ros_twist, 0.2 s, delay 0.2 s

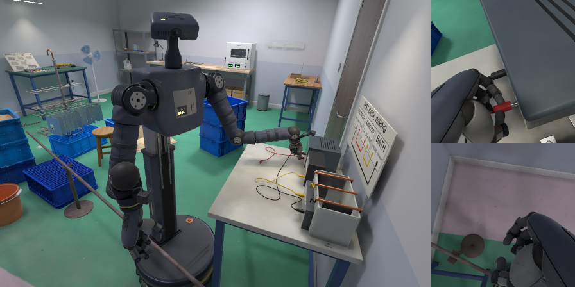R 429 -406 160, 31 55 -77, 8 -83 -56, 11, tips 17 29 106, 17 65 108, 7 43 74, -10 41 66, -21 39 60. L 471 609 34, 38 -2 -92, 38 -91 17, 0, tips 12 -36 104, 19 -57 107, 7 -44 63, -10 -42 56, -22 -42 51. Base. Camera 818 -644 699, -57 69 -44, 76 65 4

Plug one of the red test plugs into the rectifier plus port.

right_twist: {linear: {x: 0.000, y: 0.000, z: 0.000}, angular: {x: 0.00, y: 0.00, z: 0.00}}
right_gripper: {position: 0.011}
right_thumb: {thumb_x: 0.000, thumb_y: 0.000, thumb_z: 0.000}
right_index: {index_x: 0.000, index_y: 0.000, index_z: 0.000}
right_middle: {middle_x: 0.000, middle_y: 0.000, middle_z: 0.000}
right_ring: {ring_x: 0.000, ring_y: 0.000, ring_z: 0.000}
right_little: {little_x: 0.000, little_y: 0.000, little_z: 0.000}
left_twist: {linear: {x: 0.001, y: 0.002, z: -0.001}, angular: {x: 0.00, y: 0.00, z: 0.00}}
left_gripper: {position: 0.000}
left_thumb: {thumb_x: 0.000, thumb_y: 0.000, thumb_z: 0.000}
left_index: {index_x: 0.000, index_y: 0.000, index_z: 0.000}
left_middle: {middle_x: 0.000, middle_y: 0.000, middle_z: 0.000}
left_ring: {ring_x: 0.000, ring_y: 0.000, ring_z: 0.000}
left_little: {little_x: 0.000, little_y: 0.000, little_z: 0.000}
cmd_vel: {linear: {x: 0.001, y: 0.000}, angular: {z: 0.00}}
